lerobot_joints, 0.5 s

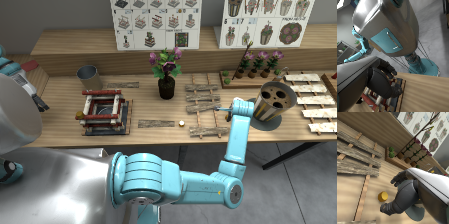R joints -4 49 33 97 41 -74 14, 403 -614 54, 0 0 -100, 86 -50 0, 67, tips 15 8 124, 24 89 125, 6 90 125. L joints 117 51 -107 104 138 -83 -87, 380 198 212, 0 1 -100, 68 73 0, 36, tips 15 -22 124, 24 -72 126, 6 -72 125. Torso joints 320. Base. Camera -15 -300 787, 51 -1 -86, -3 -100 -1
{"right_j1.pos": -3.5, "right_j2.pos": 49.2, "right_j3.pos": 32.9, "right_j4.pos": 97.1, "right_j5.pos": 40.9, "right_j6.pos": -73.6, "right_j7.pos": 14.0, "right_grip.pos": 70, "right_thumb_x.pos": 15.4, "right_thumb_y.pos": 7.7, "right_thumb_z.pos": 124.4, "right_index_x.pos": 23.7, "right_index_y.pos": 89.2, "right_index_z.pos": 125.4, "right_middle_x.pos": 6.4, "right_middle_y.pos": 89.8, "right_middle_z.pos": 125.1, "left_j1.pos": 116.6, "left_j2.pos": 51.2, "left_j3.pos": -107.3, "left_j4.pos": 103.6, "left_j5.pos": 138.5, "left_j6.pos": -82.5, "left_j7.pos": -86.7, "left_grip.pos": 37, "left_thumb_x.pos": 15.2, "left_thumb_y.pos": -21.7, "left_thumb_z.pos": 124.3, "left_index_x.pos": 24.3, "left_index_y.pos": -72.4, "left_index_z.pos": 125.6, "left_middle_x.pos": 6.2, "left_middle_y.pos": -72.2, "left_middle_z.pos": 124.9, "t1.pos": 320.4, "forward.pos": 0.0, "left.pos": 0.0, "turn_left.pos": 0.0}

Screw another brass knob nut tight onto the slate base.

{"right_j1.pos": -3.6, "right_j2.pos": 49.1, "right_j3.pos": 32.9, "right_j4.pos": 97.4, "right_j5.pos": 40.8, "right_j6.pos": -73.7, "right_j7.pos": 14.1, "right_grip.pos": 43, "right_thumb_x.pos": 15.4, "right_thumb_y.pos": 17.7, "right_thumb_z.pos": 124.5, "right_index_x.pos": 23.8, "right_index_y.pos": 73.9, "right_index_z.pos": 125.3, "right_middle_x.pos": 6.4, "right_middle_y.pos": 75.0, "right_middle_z.pos": 125.2, "left_j1.pos": 118.1, "left_j2.pos": 50.9, "left_j3.pos": -105.6, "left_j4.pos": 102.7, "left_j5.pos": 140.0, "left_j6.pos": -85.0, "left_j7.pos": -85.3, "left_grip.pos": 37, "left_thumb_x.pos": 15.1, "left_thumb_y.pos": -20.9, "left_thumb_z.pos": 125.0, "left_index_x.pos": 24.3, "left_index_y.pos": -72.5, "left_index_z.pos": 124.8, "left_middle_x.pos": 6.2, "left_middle_y.pos": -72.3, "left_middle_z.pos": 124.8, "t1.pos": 320.5, "forward.pos": 0.0, "left.pos": -0.1, "turn_left.pos": 0.0}
